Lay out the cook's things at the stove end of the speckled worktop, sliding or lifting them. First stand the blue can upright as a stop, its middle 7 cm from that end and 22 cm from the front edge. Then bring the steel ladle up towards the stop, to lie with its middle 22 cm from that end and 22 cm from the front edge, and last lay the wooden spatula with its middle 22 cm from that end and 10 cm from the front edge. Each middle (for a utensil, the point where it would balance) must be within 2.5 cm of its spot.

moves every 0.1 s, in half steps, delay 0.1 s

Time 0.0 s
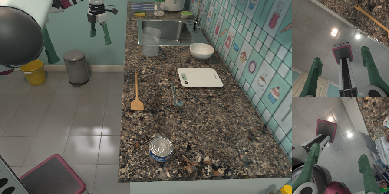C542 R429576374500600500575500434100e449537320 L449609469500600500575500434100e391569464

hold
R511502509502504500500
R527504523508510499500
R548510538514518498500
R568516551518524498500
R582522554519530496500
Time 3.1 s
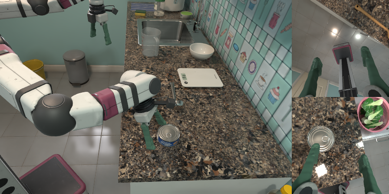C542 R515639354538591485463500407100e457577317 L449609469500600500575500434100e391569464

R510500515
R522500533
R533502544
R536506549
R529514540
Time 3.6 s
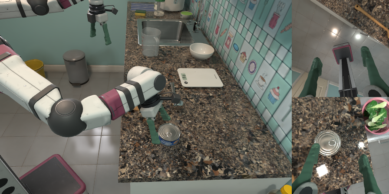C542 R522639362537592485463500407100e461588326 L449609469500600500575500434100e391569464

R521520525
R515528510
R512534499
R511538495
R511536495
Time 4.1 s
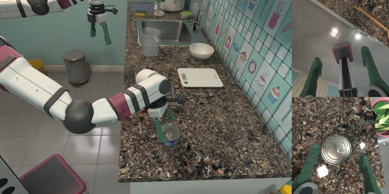C542 R527648365537592485463500407100e462596333 L449609469500600500575500434100e391569464

R508534497
R507532495
R504522497500500500460
R502508496498500500460
R500500498498500500460
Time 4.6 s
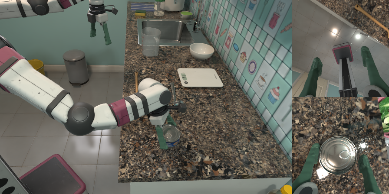C542 R528654365538591485464500407098e462599335 L449609469500600500575500434100e391569464

R500498500500500500460
R498498502500500500460
R500498500500500500490
R500498500500500498490
R500498500500500498490
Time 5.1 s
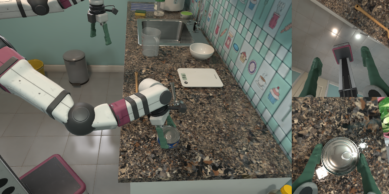C542 R528654364538591485463500407087e461599335 L449609469500600500575500434100e391569464

R500492500
R500478500
R498464502
R498460500
R498468500
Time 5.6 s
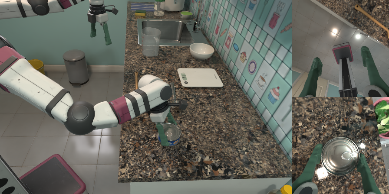C542 R528648365538591485464500407087e462596333 L449609469500600500575500434100e391569464

R498484500
hold
hold
R512498483
R524498465
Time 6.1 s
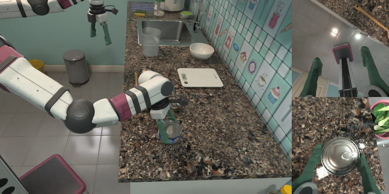C542 R529646363538591485464500407087e463594333 L449609469500600500575500434100e391569464

R537500442
R545504429
R540516432
R532526449
R517528472
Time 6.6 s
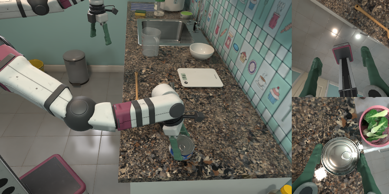C542 R540649347538592485463500407087e464592333 L449609469500600500575500434100e391569464

R505526493500500500513
R500516500
R498506500
R498502500
hold
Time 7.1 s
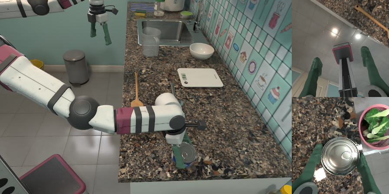C542 R541654346537592485464500407091e464594335 L449609469500600500575500434100e391569464

hold
hold
hold
hold
R494478503
R485454510500502498500
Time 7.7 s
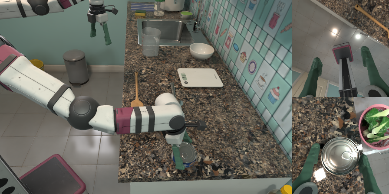C542 R540653346537592485463500407100e464593334 L449609469500600500575500434100e391569464

R478440534506510497500
R474436561514522498500
R481456588523538497500
R489480605531552494494
R492496614535558494500
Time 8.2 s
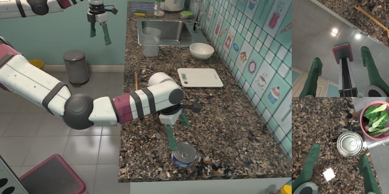C542 R535640361538592489444513418100e465591336 L449609469500600500575500434100e391569464

R494498614535560494490
R493498612535560496500
R491496610535558496486
R491496606535556496500
R492496600532550498497
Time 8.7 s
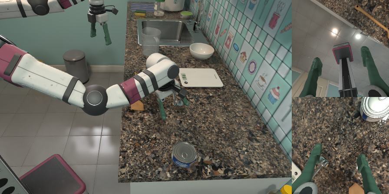C542 R534639392539592497412536468086e468597355 L449609469500600500575500434100e391569464

R493498578522536501500
R496500554512520499500
R499500526
R499498506
hold
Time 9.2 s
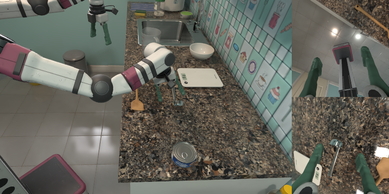C542 R533639408539592501408539495084e469598365 L449609470500600500575500434100e391569464

hold
hold
hold
R516516502500500500494
R530532500500500500489
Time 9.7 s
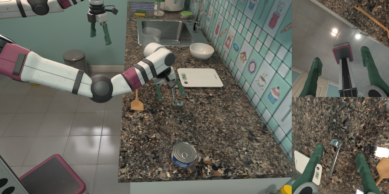C542 R533639407539592502408539495084e469597366 L449609469500600500575500434100e391569464

R534546500500498500500
R532552502
R524544503
R514530502500500498490
R506516501
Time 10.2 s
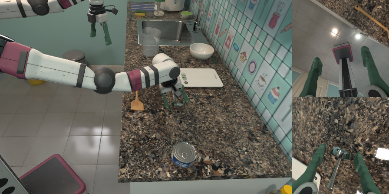C542 R541651408538592502408538494072e469594374 L449609469500600500575500434100e391569464

R502508498
hold
hold
R500500500500500500494
hold
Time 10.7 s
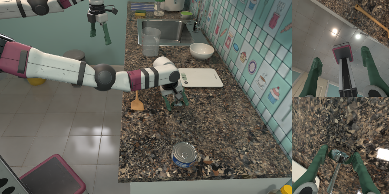C542 R542653407539592502408539494062e469594375 L449609469500600500575500434100e391569464

R500500502
hold
hold
R500500500500500500460
R500500498500500500460
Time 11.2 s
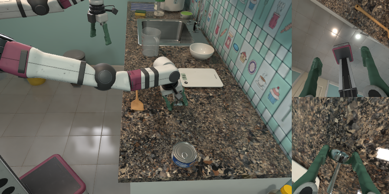C542 R542653408539592502408539494056e469594375 L449609469500600500575500434100e391569464

R498500500500500500490
R498500500500500500490
R500500500500500500490
hold
R500498500
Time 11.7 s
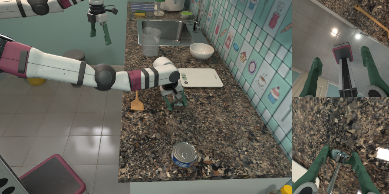C542 R542653408539592502408539494054e469594375 L449609469500600500575500434100e391569464

R500490500
R500482500
R498476500
R498476500
R498484500
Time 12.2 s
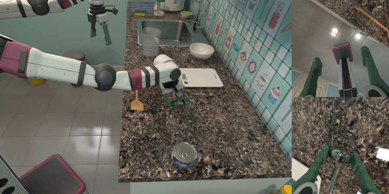C542 R542649407539592502408539494054e470594373 L449609469500600500575500434100e391569464

hold
R500500500
hold
R500500496
R498498480
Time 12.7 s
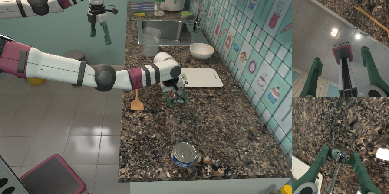C542 R542648408539592502408539494054e470594373 L449609469500600500575500434100e391569464

R495498459502500500500
R492498433
R490498412
R492500402
R490502402
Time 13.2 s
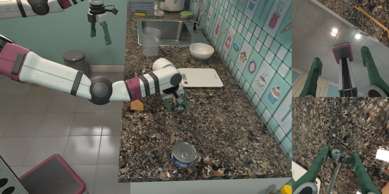C542 R540648391539592503408539495054e468598354 L449609469500600500575500434100e391569464

R490506416
R494510437
R497516461
R498520482498500500517
R499516494
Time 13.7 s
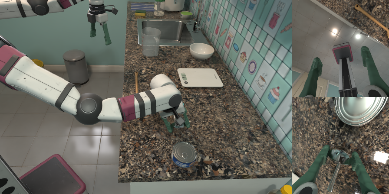C542 R538651373539592503408539494054e465598342 L449609469500600500575500434100e391569464

R500510500
hold
hold
hold
hold
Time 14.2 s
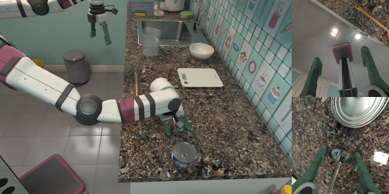C542 R538653373539592502408539494071e465598343 L449609469500600500575500434100e391569464

hold
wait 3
R498498498
hold
hold
hold
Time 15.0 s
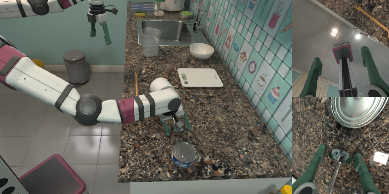C542 R538653373539592502408539494071e465598342 L449609469500600500575500434100e391569464

R492482499
R482462502
R468448516502500502500
R454446535502500504500
R447464558501500510500
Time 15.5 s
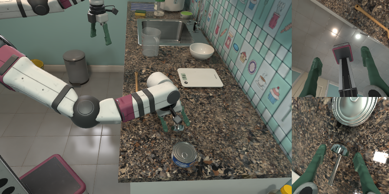C542 R533644375538592503408538495071e464595337 L449609469500600500575500434100e391569464

R447486576502500514497
R447500588502498518500
R447504590502498518493
R447504588504500519500
R447504586504500519493
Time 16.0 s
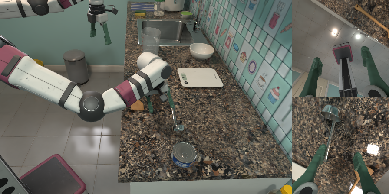C542 R519642397525597505404526494064e466600351 L449609470500600500575500434100e391569464

R446504584502498518500
R445504586502498518496
R447504586502500516500
R449504587502500516496
R450504583504498517500
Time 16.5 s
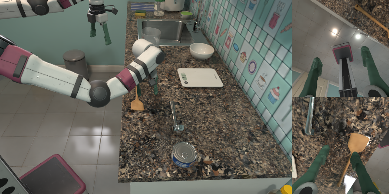C542 R504643421509599507401509494055e465604372 L449609469500600500575500434100e391569464

R453502575504498515500
R465502556501500510500
R475500537
R488500519
R497500506502500500500
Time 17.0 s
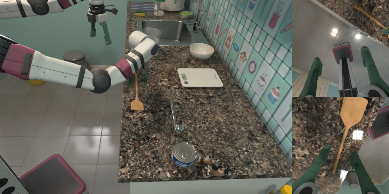C542 R494644437500600508400500494053e463604384 L449609470500600500575500434100e391569464

R500500500
hold
R500502500500500500487
R498518500
R496534502500498500477
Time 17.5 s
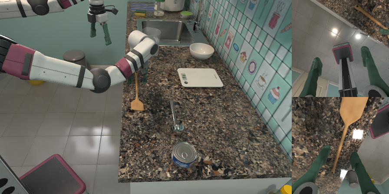C542 R495645437499600508400500494053e462605384 L449609469500600500575500434100e391569464

R496542502
R500544502
R500538502
R498528502500500500484
R498516500
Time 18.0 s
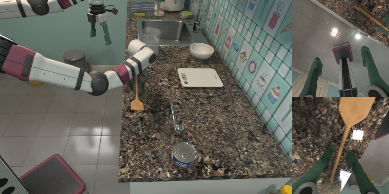C542 R494655437499600508400499493028e460608384 L449609469500600500575500434100e391569464

R500510500502500498490
R500506500
R500504500500500500500
R500504500
R500504500
